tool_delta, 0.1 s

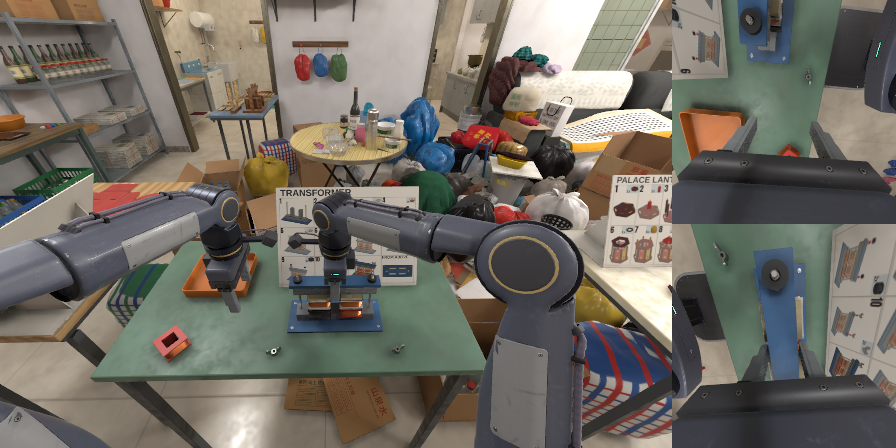R -3 506 419, 0 100 0, -2 0 100, 42. L -212 459 370, 0 100 0, 1 0 -100, 76. Base. Camera 627, 0 60 80, 100 0 0

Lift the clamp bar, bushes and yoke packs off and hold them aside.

R500501501500500500477 L500500500 B500500500
